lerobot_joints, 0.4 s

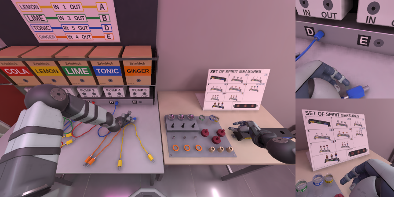R joints 136 112 66 138 74 30 -3, 408 -412 186, 52 37 -77, 58 -82 -1, 16, tips 12 19 104, 13 60 106, 5 37 62, -8 34 56. L joints 112 16 23 107 8 35 44, 558 106 26, 29 -65 -70, -76 -60 24, 17, tips 12 -19 104, 13 -60 105, 6 -37 63, -9 -34 56. Torso joints 812. Base. Head 0 45. Camera 136 -3 648, 71 0 -71, 0 -100 0
{"right_j1.pos": 136.2, "right_j2.pos": 112.2, "right_j3.pos": 66.3, "right_j4.pos": 137.8, "right_j5.pos": 73.6, "right_j6.pos": 29.7, "right_j7.pos": -3.2, "right_grip.pos": 20, "right_thumb_x.pos": 12.2, "right_thumb_y.pos": 19.2, "right_thumb_z.pos": 104.2, "right_index_x.pos": 12.5, "right_index_y.pos": 59.9, "right_index_z.pos": 105.5, "right_middle_x.pos": 5.0, "right_middle_y.pos": 36.6, "right_middle_z.pos": 62.2, "right_ring_x.pos": -8.4, "right_ring_y.pos": 33.8, "right_ring_z.pos": 55.7, "left_j1.pos": 112.1, "left_j2.pos": 15.9, "left_j3.pos": 22.7, "left_j4.pos": 106.7, "left_j5.pos": 8.4, "left_j6.pos": 35.2, "left_j7.pos": 44.4, "left_grip.pos": 21, "left_thumb_x.pos": 12.4, "left_thumb_y.pos": -18.8, "left_thumb_z.pos": 104.4, "left_index_x.pos": 13.0, "left_index_y.pos": -59.9, "left_index_z.pos": 105.3, "left_middle_x.pos": 5.7, "left_middle_y.pos": -36.6, "left_middle_z.pos": 62.6, "left_ring_x.pos": -8.6, "left_ring_y.pos": -34.1, "left_ring_z.pos": 55.7, "t1.pos": 812.1, "forward.pos": 0.0, "left.pos": 0.0, "turn_left.pos": 0.0, "pan.pos": 0.1, "tilt.pos": 45.0}

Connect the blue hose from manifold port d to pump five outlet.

{"right_j1.pos": 136.2, "right_j2.pos": 112.1, "right_j3.pos": 66.0, "right_j4.pos": 137.5, "right_j5.pos": 73.3, "right_j6.pos": 29.8, "right_j7.pos": -3.3, "right_grip.pos": 20, "right_thumb_x.pos": 12.1, "right_thumb_y.pos": 19.5, "right_thumb_z.pos": 104.2, "right_index_x.pos": 12.2, "right_index_y.pos": 59.5, "right_index_z.pos": 105.5, "right_middle_x.pos": 4.9, "right_middle_y.pos": 36.9, "right_middle_z.pos": 62.9, "right_ring_x.pos": -8.9, "right_ring_y.pos": 33.6, "right_ring_z.pos": 55.6, "left_j1.pos": 109.0, "left_j2.pos": 15.0, "left_j3.pos": 22.3, "left_j4.pos": 104.7, "left_j5.pos": 7.2, "left_j6.pos": 36.5, "left_j7.pos": 43.7, "left_grip.pos": 21, "left_thumb_x.pos": 12.2, "left_thumb_y.pos": -18.6, "left_thumb_z.pos": 104.3, "left_index_x.pos": 13.0, "left_index_y.pos": -59.8, "left_index_z.pos": 105.3, "left_middle_x.pos": 5.7, "left_middle_y.pos": -36.7, "left_middle_z.pos": 62.7, "left_ring_x.pos": -8.6, "left_ring_y.pos": -34.1, "left_ring_z.pos": 55.6, "t1.pos": 812.1, "forward.pos": 0.0, "left.pos": 0.0, "turn_left.pos": 0.0, "pan.pos": 0.1, "tilt.pos": 45.0}
